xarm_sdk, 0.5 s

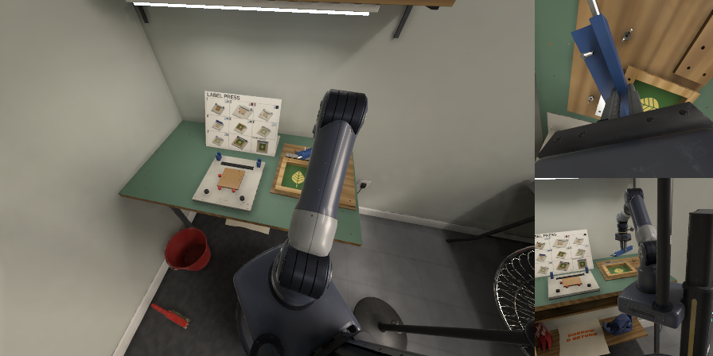R 488 -401 121, 0 -1 -100, -100 4 -1, 16. Base. Camera 9 119 729, 56 -27 -79, -44 -90 0
arm.set_servo_cartesian([487.7, -400.7, 120.8, -179.7, -0.7, -92.5])
arm.set_gripper_position(122)
base.move(0.0, 0.0, 0.0)

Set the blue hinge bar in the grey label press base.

arm.set_servo_cartesian([491.1, -311.8, 122.1, -179.7, -0.2, -56.2])
arm.set_gripper_position(2)
base.move(0.2, 0.0, 0.0)
